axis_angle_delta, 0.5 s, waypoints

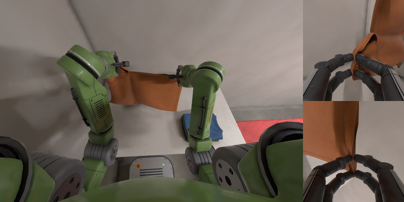R 506 -179 365, 73 0 -68, 68 0 73, 1, tips 18 -9 144, 18 8 144, -18 9 145, -18 -7 144. L 511 147 447, 79 0 -62, -62 0 -79, 0, tips 19 8 144, 18 -7 144, -18 -9 145, -18 7 144. Base. Head -3 58. Camera 101 -4 780, 53 -3 -85, -5 -100 0

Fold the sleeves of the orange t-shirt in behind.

right position: 0.0 0.0 5.3; rotation: 0.00 -1.00 0.00 10.6; gripper: 0.0; thumb: 0.0 1.8 -1.0; index: 0.0 -2.6 -1.6; middle: 0.0 -2.8 -1.6; ring: 0.0 2.6 -1.6
left position: -0.2 0.0 5.2; rotation: -0.03 -1.00 -0.01 10.0; gripper: 0.0; thumb: 0.0 -1.8 -1.0; index: 0.0 2.7 -1.6; middle: 0.0 2.9 -1.8; ring: 0.0 -2.8 -1.6
base: 0.0 0.0 0.0
